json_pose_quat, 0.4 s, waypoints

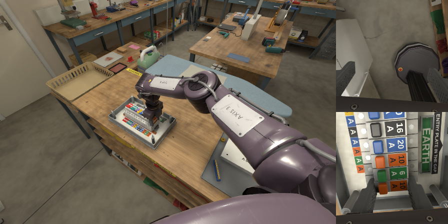R 625 -133 943, 0 0 -100, 58 -82 0, 44. L 367 432 1220, 0 0 -100, 22 -98 0, 110. Base. Head -21 49. Camera 129 -25 1597, 61 -23 -75, -35 -94 0
{"right": {"position": [0.625, -0.133, 0.943], "rotation": [0.002, 0.953, 0.304, 0.000], "gripper": 0.044}, "left": {"position": [0.367, 0.432, 1.220], "rotation": [0.001, 0.994, 0.109, -0.001], "gripper": 0.110}, "base": [0.000, 0.000, 0.000], "head": [-0.359, 0.850]}

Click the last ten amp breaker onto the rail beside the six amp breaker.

{"right": {"position": [0.624, -0.133, 0.929], "rotation": [0.002, 0.953, 0.304, 0.001], "gripper": 0.034}, "left": {"position": [0.366, 0.432, 1.220]}}
